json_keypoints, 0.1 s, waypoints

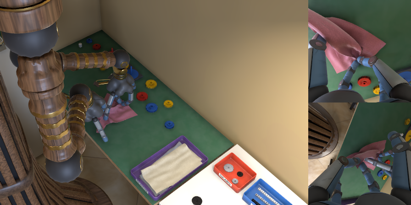R 297 142 871, 25 33 -91, 97 -6 24, 0, tips 0 -9 177, 115 0 177, -1 10 178, -123 0 175. L 446 233 797, -2 3 -100, -57 82 4, 0, tips 0 3 177, 119 0 176, 0 -16 177, -116 0 177. Base. Camera 21 -1018 2297, 29 59 -75, 91 -41 3
{"right": {"points": [266.7, 103.1, 980.2, 286.9, 143.0, 868.4, 306.3, 141.7, 873.2], "thumb": [0.0, -8.8, 177.2], "index": [115.4, -0.1, 177.1], "middle": [-0.9, 10.4, 177.5], "ring": [-123.1, 0.0, 174.7]}, "left": {"points": [449.1, 229.3, 916.5, 440.7, 241.2, 797.0, 452.0, 224.7, 796.2], "thumb": [0.0, 2.9, 176.9], "index": [119.1, -0.1, 175.6], "middle": [-0.3, -15.8, 176.6], "ring": [-115.7, 0.1, 176.9]}, "base": [0.0, 0.0, 0.000]}

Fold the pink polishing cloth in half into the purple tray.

{"right": {"points": [266.4, 103.6, 980.3, 286.6, 143.3, 868.5, 306.0, 142.1, 873.3], "thumb": [0.0, 0.3, 172.0], "index": [115.4, -0.1, 177.3], "middle": [0.2, -4.5, 168.2], "ring": [-128.9, 0.0, 170.2]}, "left": {"points": [446.9, 230.9, 916.8, 438.4, 242.6, 797.3, 449.7, 226.1, 796.6], "thumb": [0.0, -6.9, 170.8], "index": [115.1, 0.0, 176.6], "middle": [-0.1, 0.8, 167.8], "ring": [-115.3, 0.1, 177.0]}, "base": [0.0, 0.1, 0.000]}
